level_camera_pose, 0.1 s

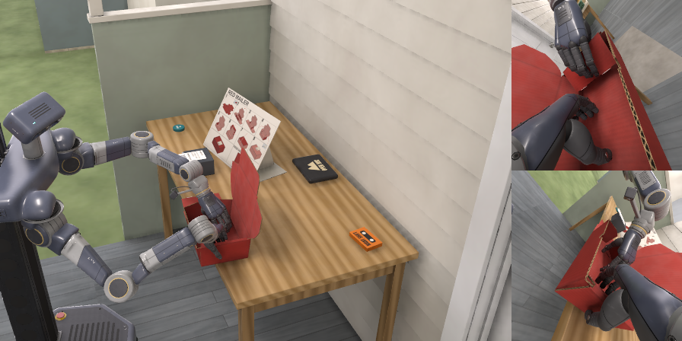R -130 1258 1511, 36 93 11, -22 -3 97, 55, tips 15 18 124, 20 90 125, 3 86 125, -13 78 121, -28 75 109. L -148 1287 1675, 18 98 10, -57 2 82, 70, tips 14 -3 124, 21 -90 126, 4 -88 125, -13 -90 122, -28 -91 108. Base. Camera 2085, 0 52 85, 100 0 0
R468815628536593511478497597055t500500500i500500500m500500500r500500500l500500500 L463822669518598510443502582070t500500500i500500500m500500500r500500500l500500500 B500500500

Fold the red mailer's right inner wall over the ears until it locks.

R467817627534594509476500597051t500502500i501499500m501499500l500495500 L463825669518598509443503582047t502477499i500513500m500505499r500500499
